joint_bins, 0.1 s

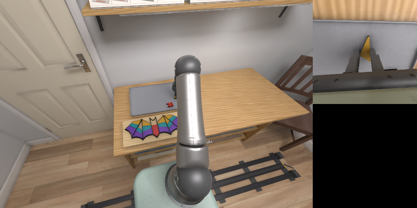R joints 12 53 -9 81 10 46 61, 621 -188 24, 0 0 -100, -100 -7 0, 22. Torso joints 479. Base. Head -14 50. Camera 7 132 726, 62 -15 -77, -23 -97 0

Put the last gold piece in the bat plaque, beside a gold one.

128 125 127 129 128 131 128 0 128 128 128 128 128 128
